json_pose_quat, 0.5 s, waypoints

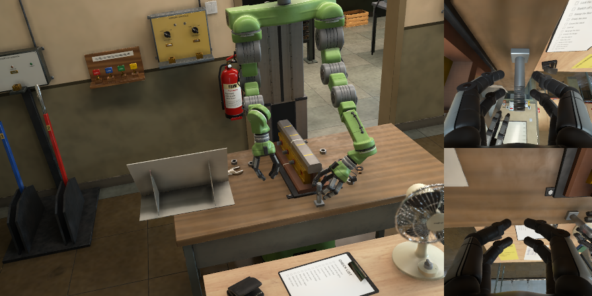R 530 -259 153, 26 0 -97, 2 100 0, 20, tips 18 -18 146, 18 18 147, -18 18 146, -18 -18 146. L 594 -54 70, -3 -73 -68, 100 -4 0, 46, tips 18 31 147, 18 -31 147, -18 -31 147, -18 31 147. Base. Camera 1933 -592 1099, -87 10 -48, 18 98 -12
{"right": {"position": [0.530, -0.259, 0.153], "rotation": [0.131, 0.011, 0.991, 0.000], "gripper": 0.020, "thumb": [0.018, -0.018, 0.146], "index": [0.018, 0.018, 0.147], "middle": [-0.018, 0.018, 0.146], "ring": [-0.018, -0.018, 0.146]}, "left": {"position": [0.594, -0.054, 0.070], "rotation": [0.278, 0.660, 0.635, -0.290], "gripper": 0.046, "thumb": [0.018, 0.031, 0.147], "index": [0.018, -0.031, 0.147], "middle": [-0.018, -0.031, 0.147], "ring": [-0.018, 0.031, 0.147]}, "base": [0.000, 0.000, 0.000]}

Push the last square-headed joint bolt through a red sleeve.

{"right": {"thumb": [0.019, -0.018, 0.146], "middle": [-0.018, 0.018, 0.147], "ring": [-0.018, -0.017, 0.147]}, "left": {"position": [0.598, -0.044, 0.029], "rotation": [0.277, 0.656, 0.642, -0.285]}}
